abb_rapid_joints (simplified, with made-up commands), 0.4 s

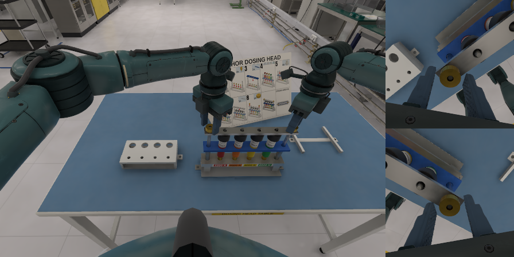R joints 85 53 -86 87 87 -90 168, 513 -310 228, 0 0 -100, 72 -70 0, 40. L joints 92 0 -97 64 94 -84 -168, 510 -53 227, 1 -1 -100, -79 -62 0, 40. Torso joints 479. Base. Head 0 45. Camera 111 0 610, 71 0 -70, 0 -100 0
T_ROB_R: MoveAbsJ [85.1,52.7,-86.0,87.0,87.2,-89.7,168.5], v10, fine, tool0;
T_ROB_R: g_MoveTo 40.4;
T_ROB_L: MoveAbsJ [91.7,0.1,-96.5,64.4,94.3,-84.1,-167.8], v10, fine, tool0;
T_ROB_L: g_MoveTo 39.9;
Set_torso [478.9];
Set_base [0.0,0.0,0.0];
Set_head [-0.1,44.6];

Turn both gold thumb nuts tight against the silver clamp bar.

T_ROB_R: MoveAbsJ [88.8,57.8,-83.4,95.1,90.0,-95.4,155.4], v150, fine, tool0;
T_ROB_L: MoveAbsJ [94.8,6.3,-94.4,72.4,95.6,-87.0,-156.3], v150, fine, tool0;
Set_base [0.0,0.1,0.0];
